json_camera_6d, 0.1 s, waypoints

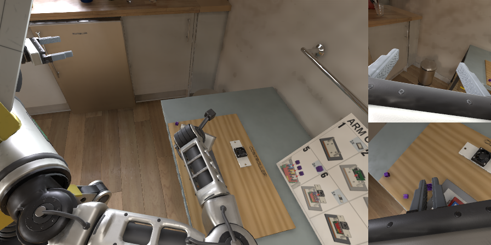R 63 51 771, 25 4 97, 90 36 -25, 11. L -469 -295 835, 75 -37 55, 64 63 -44, 110. Base. Camera 726, 5 -64 -76
{"right": {"position": [0.063, 0.051, 0.771], "rotation": [0.363, -0.930, -0.052, 0.897, 0.364, -0.250], "gripper": 0.011}, "left": {"position": [-0.469, -0.295, 0.835], "rotation": [0.181, -0.682, -0.709, 0.638, 0.630, -0.443], "gripper": 0.110}, "base": [0.000, 0.000, 0.000]}

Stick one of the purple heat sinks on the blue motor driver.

{"right": {"position": [0.066, 0.058, 0.764], "rotation": [0.302, -0.953, -0.034, 0.934, 0.303, -0.191], "gripper": 0.000}, "left": {"position": [-0.470, -0.295, 0.835], "rotation": [0.182, -0.682, -0.709, 0.638, 0.630, -0.443], "gripper": 0.110}, "base": [0.000, 0.000, 0.001]}
